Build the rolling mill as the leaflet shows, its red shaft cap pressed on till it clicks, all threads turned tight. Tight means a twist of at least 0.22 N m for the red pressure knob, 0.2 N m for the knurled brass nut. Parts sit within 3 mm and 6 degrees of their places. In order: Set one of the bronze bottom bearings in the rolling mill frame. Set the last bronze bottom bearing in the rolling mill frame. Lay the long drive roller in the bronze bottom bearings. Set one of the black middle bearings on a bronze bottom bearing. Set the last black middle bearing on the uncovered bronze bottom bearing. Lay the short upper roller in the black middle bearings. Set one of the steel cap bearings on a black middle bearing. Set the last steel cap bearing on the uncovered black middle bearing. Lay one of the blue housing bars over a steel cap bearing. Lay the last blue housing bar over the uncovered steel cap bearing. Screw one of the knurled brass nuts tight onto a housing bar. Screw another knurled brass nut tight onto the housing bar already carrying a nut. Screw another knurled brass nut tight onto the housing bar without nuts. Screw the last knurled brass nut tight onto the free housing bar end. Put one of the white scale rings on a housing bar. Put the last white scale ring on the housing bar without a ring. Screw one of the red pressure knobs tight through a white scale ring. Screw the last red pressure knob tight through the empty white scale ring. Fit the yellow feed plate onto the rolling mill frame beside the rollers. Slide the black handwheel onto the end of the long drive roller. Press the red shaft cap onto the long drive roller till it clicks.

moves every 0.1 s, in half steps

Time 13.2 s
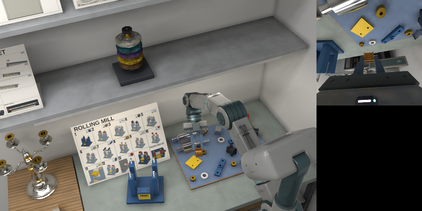C543 R523823514506570429600500509028e554742488

R402454419498508502500
R404456421498508502500
R404456421500510500500
R401458423500510500500
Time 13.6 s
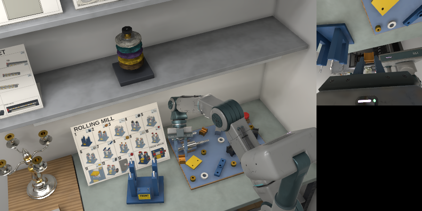C543 R503815498502570428600500503028e548733478

R399462433
R400472451500504502500
R402482472500504502500
R409492488
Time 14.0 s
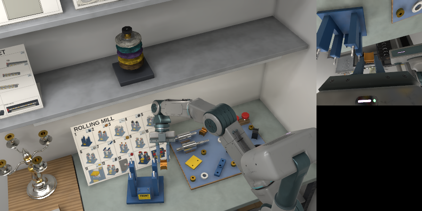C543 R483810489499570428600501500028e540732473

R427500496
R455508499
R480510500
R494506501
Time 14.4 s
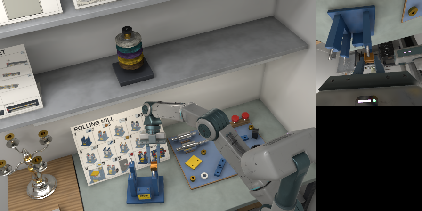C543 R475811488499570428600501499028e535739474

hold
R500500500
hold
hold
R500500500
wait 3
R502500500
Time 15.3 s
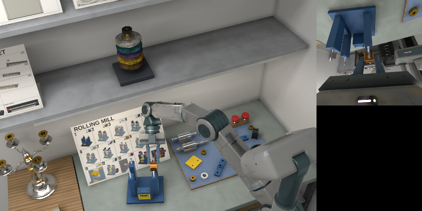C543 R474811488499570428600501499028e534740474

R502502502
R502504502500500498500
R502506502
R502506500
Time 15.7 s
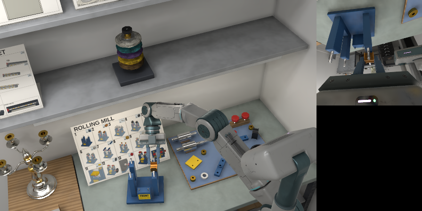C543 R475813489499570428600501499028e534740474

R500506500
R500508500
R500508500
R500508500
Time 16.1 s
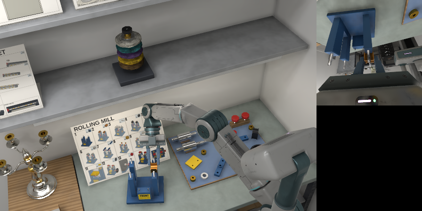C543 R475814489499570428600500499028e534741474

R502506500
R500506500
hold
hold
hold
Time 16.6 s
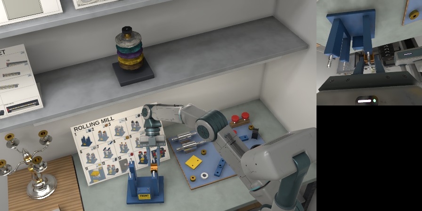C543 R475815489499570428600500499028e534742474

R500510500
R500522500
R500540500
R500550500
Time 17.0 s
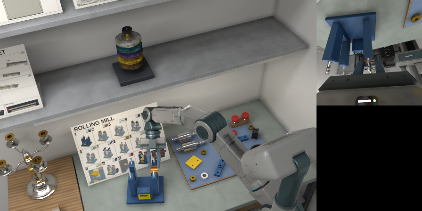C543 R475821489499570428600501499028e533743475

R500556500
R500556500
R500556500
R500554500
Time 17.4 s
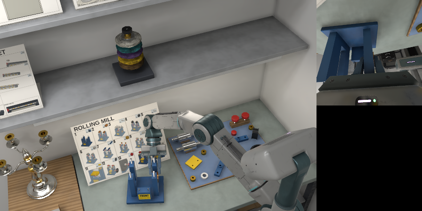C543 R474833489499570428600501499028e531749477

R502544500
R502534500
R500520500
R500512500
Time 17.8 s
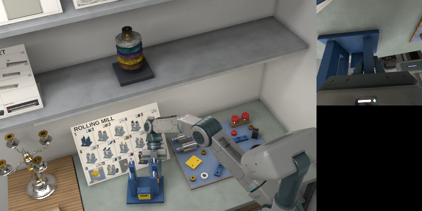C543 R475839489499570428600500499028e530754479

R500504500
hold
hold
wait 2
R500500500500498500510
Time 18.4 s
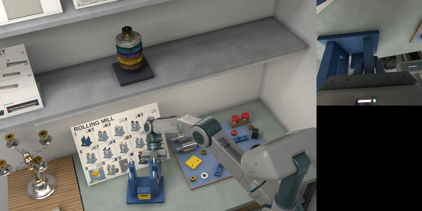C543 R475839489499570428600501499028e530754479

R500500500500498500508
R500498500
R500482500
R500462500
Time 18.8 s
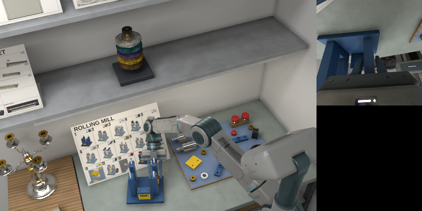C543 R474838489500570428600500500036e530754478

R500436500
R502416500
R502402500
R502400498
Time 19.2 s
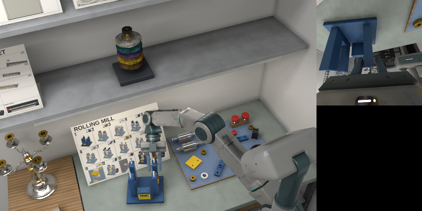C543 R475825489500570429600501500036e533745476

R506404501498496500500
R513414507498490500500
R530440514498476500500
R549470520498460500500
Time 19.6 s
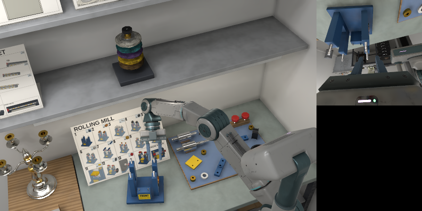C543 R476807490503570428600501505036e535739474

R571504531498444500500
R587526542498432500500
R596536548496424499500
R598538550496420497503
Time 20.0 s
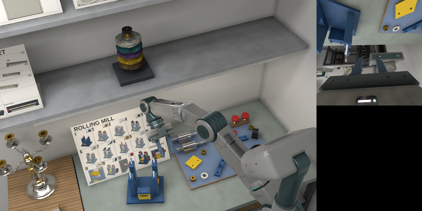C543 R491808496530569435590501543036e533744476

R596538552498418498500
R595538556498418498500
R589538567498418498500
R580538577500418498500
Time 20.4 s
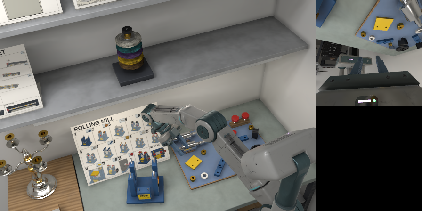C543 R512817509564568464548501588039e534743475

R570538590500418498500
R562538598500418498500
R554538609500418498500
R546538617502418498500
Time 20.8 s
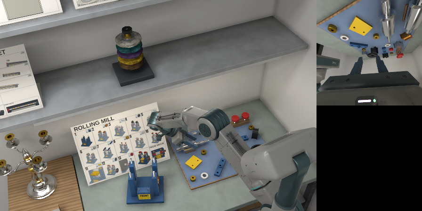C543 R525825528575567503495501600039e536740475

R541538620502418498500
R537538622502418498503
R536538617502420498500
R531536610502424500500
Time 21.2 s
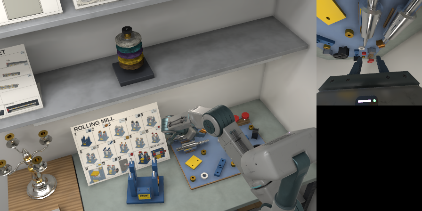C543 R533832552563565543443501582042e541737477

R525532589500438500500
R516526564500454500500
R509526536500472500500
R503526515500486502500
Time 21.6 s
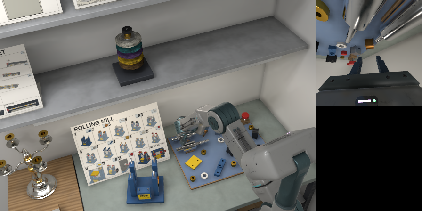C543 R536837566546564561420501559042e545737480

R501520504
R500510502502498502500
R500504500
hold
